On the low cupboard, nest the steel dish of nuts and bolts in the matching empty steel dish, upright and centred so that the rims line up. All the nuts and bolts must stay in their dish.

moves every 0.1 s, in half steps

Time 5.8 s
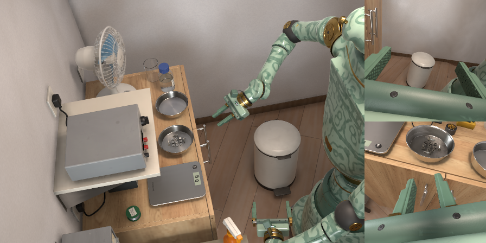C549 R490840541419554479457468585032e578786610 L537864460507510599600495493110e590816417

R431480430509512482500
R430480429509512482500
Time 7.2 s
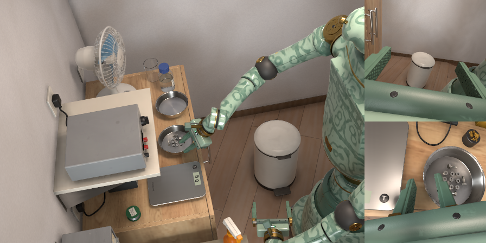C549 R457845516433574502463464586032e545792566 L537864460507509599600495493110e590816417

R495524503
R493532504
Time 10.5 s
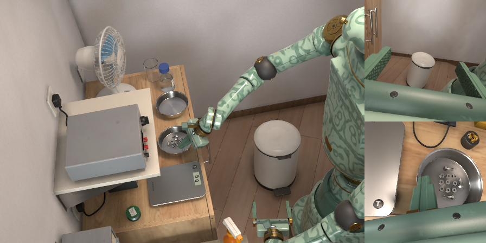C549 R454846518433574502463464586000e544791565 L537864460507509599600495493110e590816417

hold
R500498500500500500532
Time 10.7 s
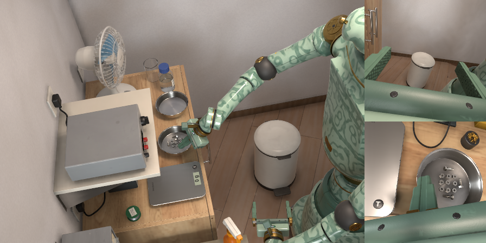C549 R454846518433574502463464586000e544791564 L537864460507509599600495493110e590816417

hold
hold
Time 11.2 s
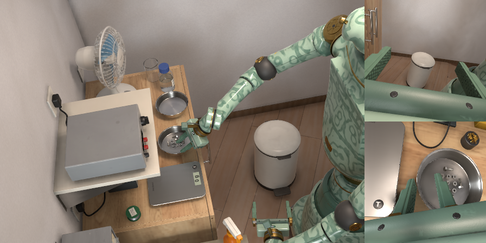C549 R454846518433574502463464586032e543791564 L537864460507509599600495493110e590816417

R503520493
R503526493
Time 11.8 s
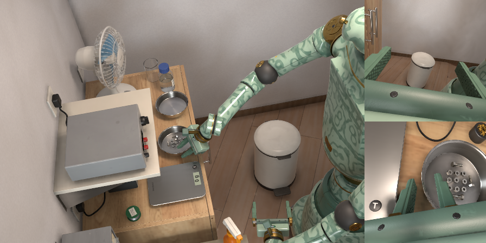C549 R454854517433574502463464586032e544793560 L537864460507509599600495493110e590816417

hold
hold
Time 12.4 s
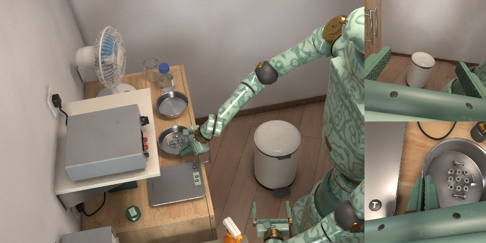C549 R454855517433574502463464586002e544793560 L537864460507509599600495493110e590816417

hold
hold
R498482501
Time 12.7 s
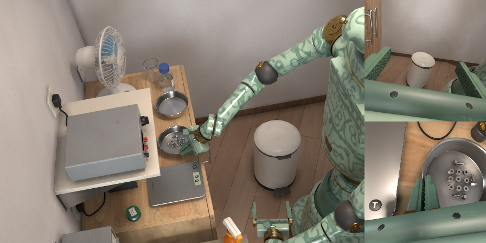C549 R454855517433574502463465586002e544793560 L537864460507509599600495493110e590816417

R498466501
R499456498
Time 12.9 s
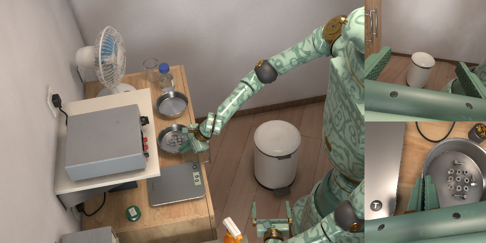C549 R454851517433575502463465586002e544792562 L537864460507509599600495493110e590816417

R502458499
R503472501
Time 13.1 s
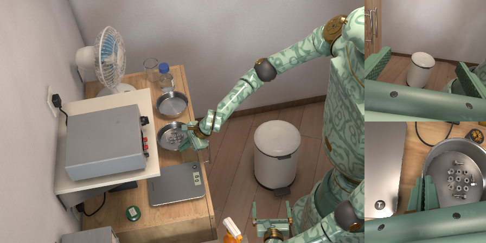C549 R454847517433575502463465586002e543791563 L537864460507509599600495493110e590816417

hold
R500498500
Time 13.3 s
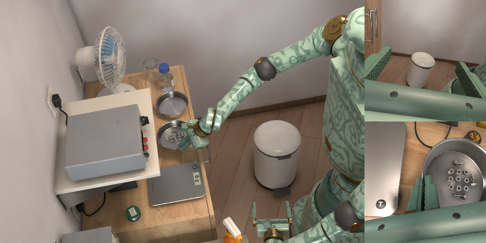C549 R454846517433575502463465586002e543791564 L537864460507509599600495493110e590816417

hold
R501494502
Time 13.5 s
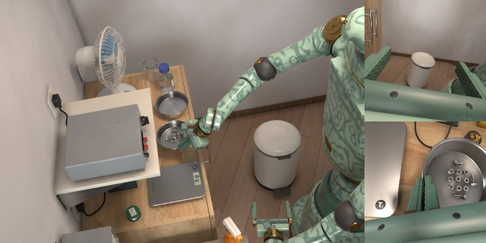C549 R454846517433575502463465586002e543791564 L537864460507509599600495493110e590816417

R499478510503504501500
R496462527503506501500
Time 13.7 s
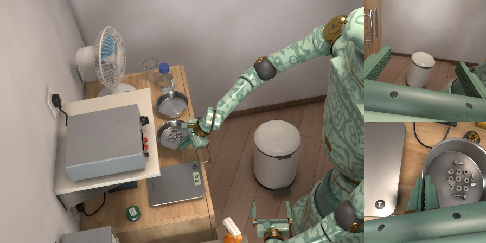C549 R454845518434575503464465586002e543791564 L537864460507509599600495493110e590816417

R491458554501508502500
R485462582501512502500
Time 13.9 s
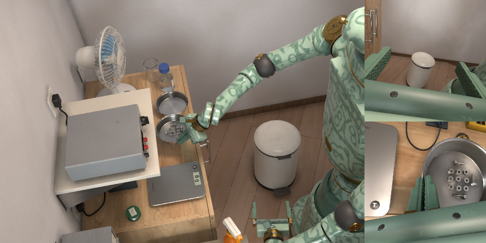C549 R453841521434575504466465587002e543789568 L537864460507509599600495493110e590816417

R484476598501514502500
R483490603501514502500
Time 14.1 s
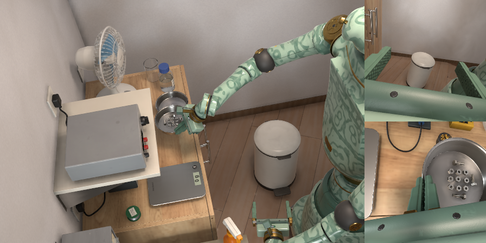C549 R451838534434575508472465589002e544787574 L537864460507509599600495493110e590816417

R483496603501514502500
R484498602501514502500
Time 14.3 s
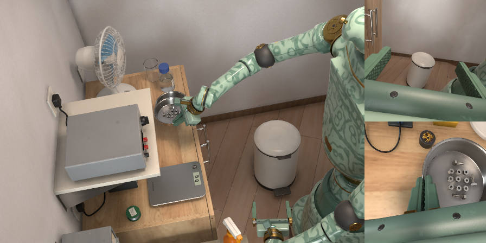C549 R449838545434575511476465591002e545786578 L537864460507509599600495493110e590816417

R483504600501514502500
R485510597503514501500
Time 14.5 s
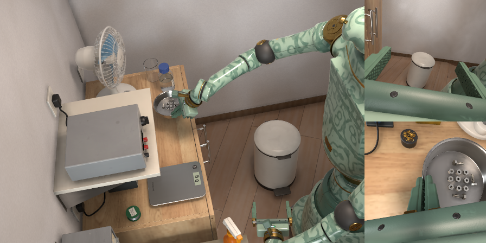C549 R447838556435575514481466592002e546785582 L537864460507509599600495493110e590816417

R488512578504510502500
R492512553501508502500
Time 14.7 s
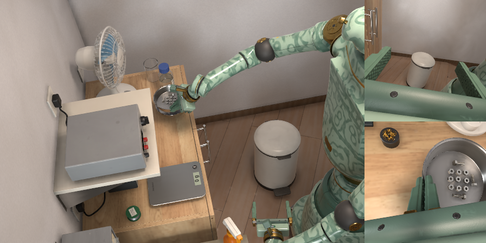C549 R445840565435574517485465593002e546784583 L537864460507510599600495493110e590816417

R499506527
hold
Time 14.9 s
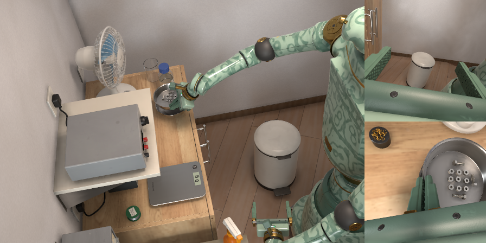C549 R444841569436574518487466593002e546784583 L537864460507510599600495493110e590816417

hold
R502496499503500501500
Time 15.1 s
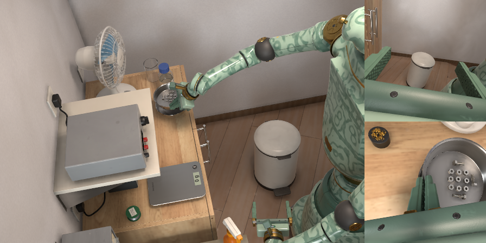C549 R445841569436574518487466593002e546784584 L537864460507509599600495493110e590816417

R502500499
R502512499
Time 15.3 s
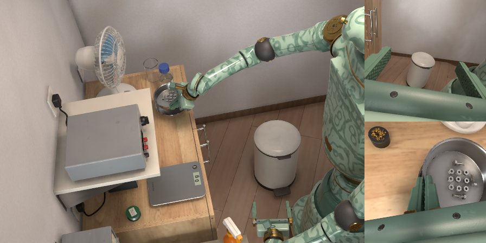C549 R445841569436574519487465593002e546784583 L537864460507509599600495493110e590816417

R502526499500500500500
R501532497497500499500
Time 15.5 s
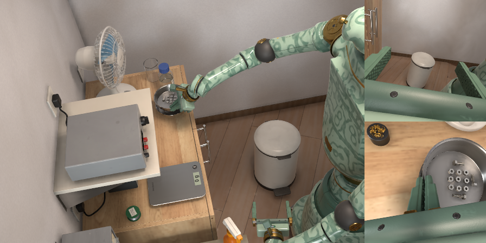C549 R445845569436575518487466593002e546785582 L537864460507509599600495493110e590816417

R502532499
R500524500
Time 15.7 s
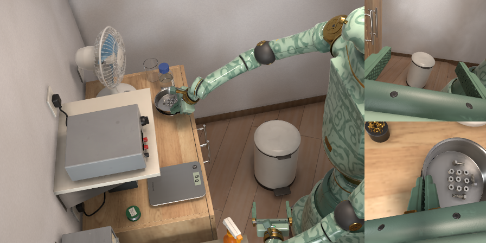C549 R444849569436575517486467594002e546786580 L537864460507510599600495493110e590816417

R500514500
R502506499
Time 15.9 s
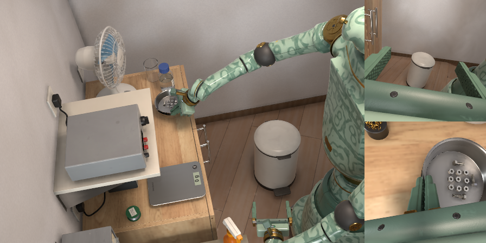C549 R444850568436575517487467594002e545786579 L537864460507509599600495493110e590816417

hold
hold
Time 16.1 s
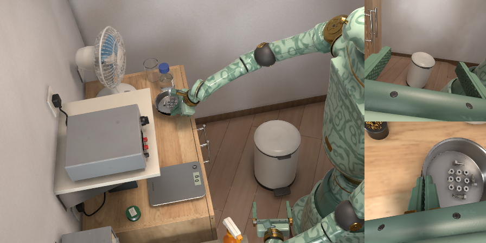C549 R444851568436575517487467593002e545786579 L537864460507509599600495493110e590816417

R501504502499500498540
R501504502499500498540
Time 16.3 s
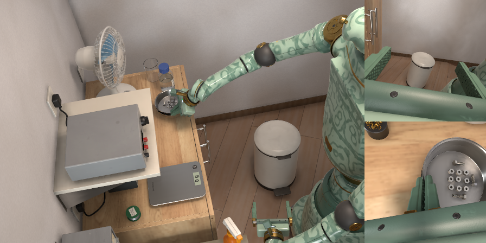C549 R444851568436575517487467594002e545786579 L537864460507509599600495493110e590816417

R501504502500500500540
R500502500500500500518
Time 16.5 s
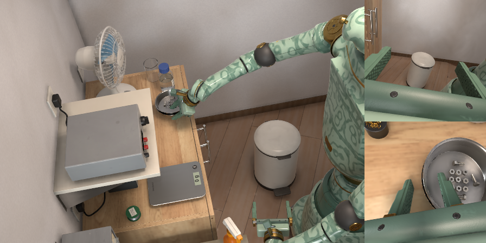C549 R444851568436575517486468594042e545787579 L537864460507509599600495493110e590816417

hold
hold
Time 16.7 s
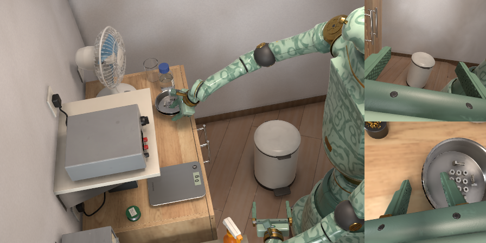C549 R444851568436575517486468594050e545786579 L537864460507509599600495493110e590816417

R503496501
R512482497
